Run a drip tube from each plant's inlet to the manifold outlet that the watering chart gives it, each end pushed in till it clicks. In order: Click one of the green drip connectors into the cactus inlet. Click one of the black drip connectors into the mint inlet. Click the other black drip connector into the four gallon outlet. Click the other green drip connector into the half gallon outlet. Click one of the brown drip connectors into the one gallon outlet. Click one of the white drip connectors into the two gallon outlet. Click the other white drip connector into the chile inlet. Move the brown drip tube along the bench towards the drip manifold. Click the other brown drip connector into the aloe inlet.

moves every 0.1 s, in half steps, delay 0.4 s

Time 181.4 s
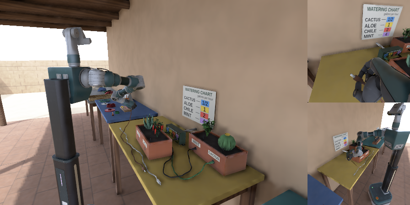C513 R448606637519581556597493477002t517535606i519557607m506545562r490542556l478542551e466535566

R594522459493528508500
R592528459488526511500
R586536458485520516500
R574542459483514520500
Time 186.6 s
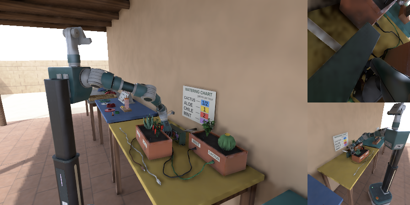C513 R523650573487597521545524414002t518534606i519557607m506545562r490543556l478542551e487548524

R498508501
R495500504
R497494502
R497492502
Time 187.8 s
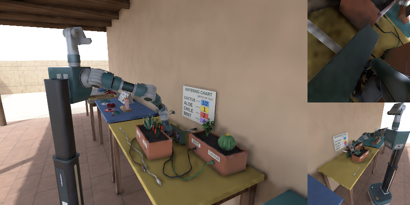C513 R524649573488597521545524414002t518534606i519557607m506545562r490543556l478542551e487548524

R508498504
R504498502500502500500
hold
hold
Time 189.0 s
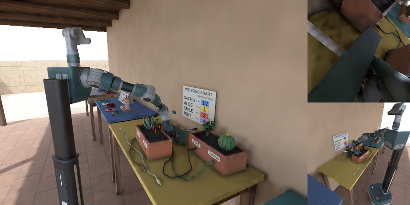C513 R526650573489597522546524415001t516535605i519558607m506545562r490543556l478542551e486549526

R506496505494506512500
R506494501494494512500
R506496501498490504500
R506496501500494497500
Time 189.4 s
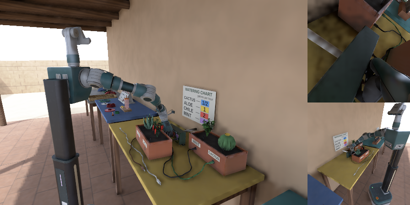C513 R527650574497597525541524412001t516535605i518557607m506545562r490543556l478542551e487548524

R504496502502496496500
hold
hold
R502496499500498500500
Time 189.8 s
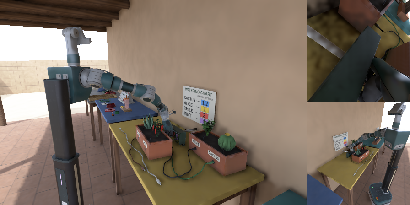C513 R527650574492597523542524413001t517535605i518557607m506545562r490543556l478542551e486549526

R498496497500496500500
R495498496500494500500
R492498496
R492496496498496501500
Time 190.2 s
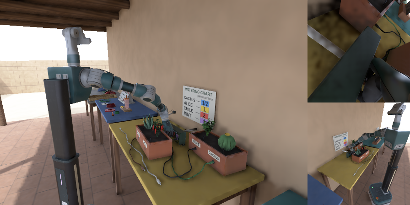C513 R527650574493597523543524413001t517535605i518557607m506545562r490543556l478542551e487549525

hold
hold
R492498496
hold
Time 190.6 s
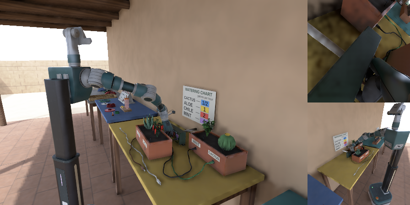C513 R527650574492597523546524414001t518535605i519557607m506545562r490543556l478542551e487548524

R492498496
hold
hold
Rt501507497i502492496
Rt499500500i500499500
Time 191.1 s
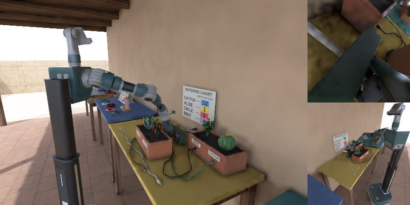C513 R527650574491597523546524415001t519535605i519557607m506545562r490543556l478542551e488548524

Rt500499500i500501500
Rt499498500i499501499
Rt500497501i500501499
Rt500497501i500502499
Rt499494501i499507500m500499504r500498503l500499503
Rt499496500m500499506r500497504
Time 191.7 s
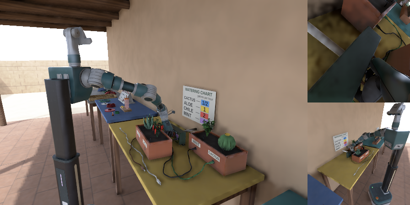C513 R526649574491597523546524415004t519534606i518559608m506545562r490543556l478542551e488547523

Rt498498500i499504501m500500506r500498506l501498506
R496498498m500500506l501499503
Rm500500506l500500502
Rr500500502l500500502
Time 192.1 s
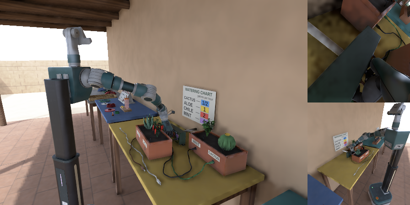C513 R526650573491597523546524415011t519528607i518564607m506544565r490542558l478541552e487548523

Rr500500502
Rm500500501r500500502
R494486499t500497500i500503500r500500502l500500502
R490464497
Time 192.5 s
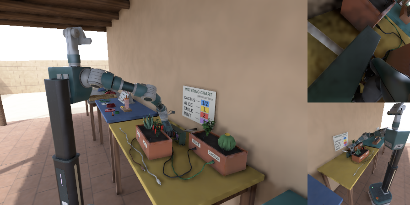C513 R526650573491597523546524415013t517527607i517566608m506544573r490540563l478540556e488548523

R487440500502500499500l501500501
R480428507502498496500
R475418524501496492500
R473412540502492489500
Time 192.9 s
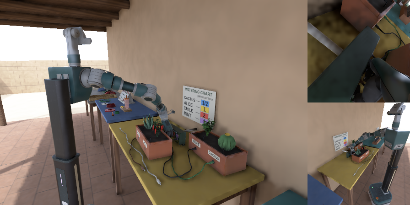C513 R525648573491597523546524415015t517526606i517568608m506544574r490540565l478540559e488547523

R471406552505492486500e507462502
R469406556504490485500e504462509
R468408554505490484500
R466412555505490484500
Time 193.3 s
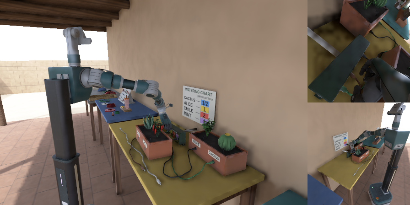C513 R522633576495597524549523416017t517525607i517569608m506544574r490540566l479540559e491540517

R460418560507490482500
R449430568509488478500
R435450574512488476500
R425472576515488474500
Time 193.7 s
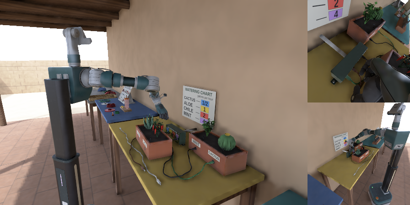C513 R517614588504596527557520421017t517525607i517569608m506544574r490540566l479540559e492532519

R420496573515488474500
R417516570518488474500
R415528566518486474500
R414534562518484477500
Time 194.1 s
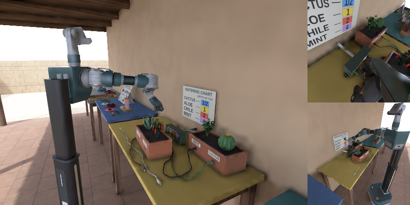C513 R506601603516592535566516427017t517525607i517569608m506544574r490540566l479540559e491529525

R411538554514480482500
R406540545509476486500e462528556
R408542531503472490500e466522545
R415542516495466496500
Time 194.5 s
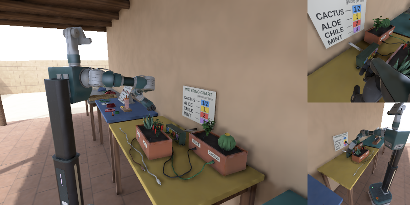C513 R490604618529583548576511436017t517525607i517569608m506544574r490540566l479540559e486534539

R424540502487466502500
R431536492482466506500
R436534485479468506500
R438534484479466506500
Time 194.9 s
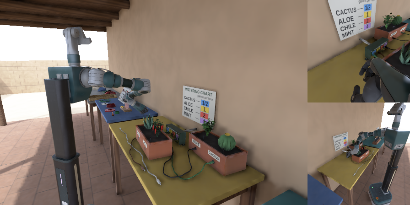C513 R471612628526578557587506451017t517525607i517569608m506544574r490540566l479540559e478540551

R439532486480468503500
R439534486480468503500
R438534487478468501500
R438534487479468498500
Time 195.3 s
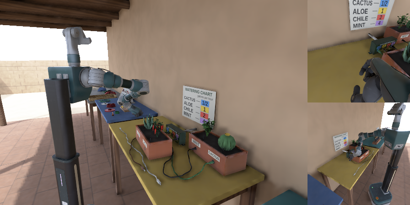C513 R457620626511586551596504472017t517525607i517569608m506544574r490540566l479540559e475542553

R438532487479468498500
R438534487478468497500
R438534487479468496500
R438534487481468494500
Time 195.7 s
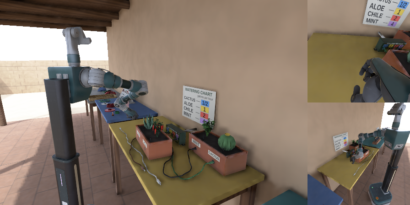C513 R444628623499592538600503495017t517525607i517569608m506544574r490540566l479540559e473544556

R438534487480468493500
R439532486481470492500
R449528488485476494500
R461520492489482496500
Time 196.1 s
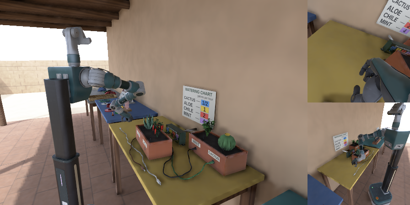C513 R431635620494597523598502518017t517525607i517569608m506544574r490540566l479540559e467546562

R476510495493490498500
R490504497496496498500
hold
hold
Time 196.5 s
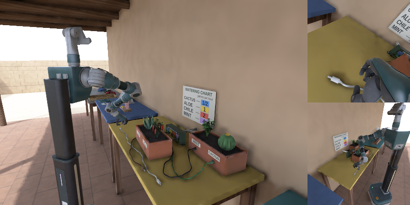C513 R420642617496599510593500536017t517525607i517569608m506544574r490540566l479540559e459549567

hold
R492508513503498500500
R489520528
R483530540500496500500
R482534546500496500500
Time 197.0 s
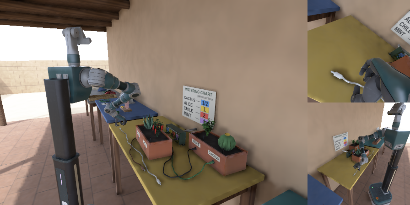C513 R419643616497600507592500539017t517525607i517569608m506544574r490540566l479540559e457550569

R484534539
R490532527502498499500
R494528515
R496526505500498500500
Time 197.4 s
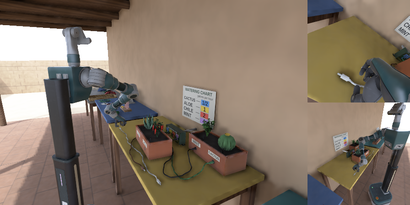C513 R417648622497600507591500541017t517525607i517569608m506544574r490540566l479540559e453552570

R497524500
R497520500
R497512500
hold
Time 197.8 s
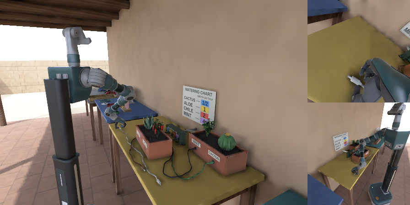C513 R415655628497600507591500542017t517525607i517569608m506544574r490540566l479540559e446557572

hold
Rt500505500i500496501
hold
Ri500496500
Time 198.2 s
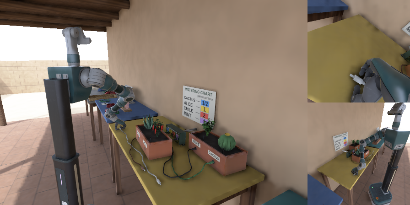C513 R415657628497600507590500543017t517525606i517569607m506544574r490540566l479540559e445559572

Ri501496500
Ri501496501
Rt500502501i500496501
Rt501503501i500496501
Rt501503500i500496500
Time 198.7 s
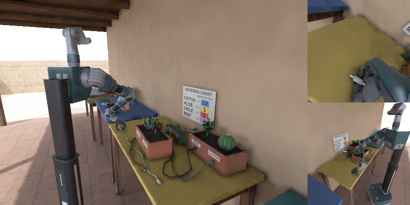C513 R415658628497600507590500543011t517529606i517566607m506544574r490540566l479540559e445559572

Rt501504500i501495500
Ri500496500
Rt500501499i500498499
Rt501507496i501493496m500500498r500500498l500500498
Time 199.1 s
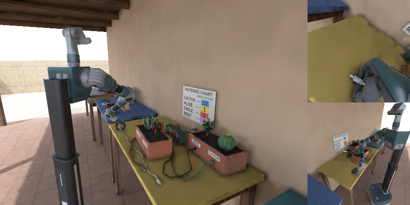C513 R415657628497600508590500543007t517530606i518561607m506544574r490540566l479540559e445559572

Rt502513493i503488493m500500497r500500497
Rt502515492i503487492m500500497l501500497
Rt502515493i501486493m500500497r500500497
Rt502515493m500500497r500500497l501501498
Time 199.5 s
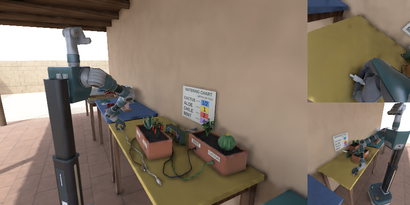C513 R415657628497600508590500543003t517533606i518558607m506544574r490540566l479540559e445559572

Rm500500497l500500498
R498502497m500500497r500500497l500500498
hold
Rm500500497r500501497l500501498
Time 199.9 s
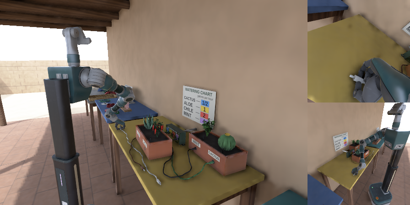C513 R415658628496600507590500543001t517535605i519557606m506544571r490540563l479540556e444559572

hold
Rm500500497r500501498l500501498
hold
hold
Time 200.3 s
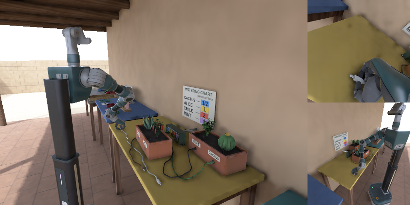C513 R415658628497600507590500543001t517535605i519557606m506544567r490540559l479540554e444559572

R498488497m500501499r500501499l500501499
R498464497
R489436506507502502500
R478418517515504506500r499502499
R465412526522506509500
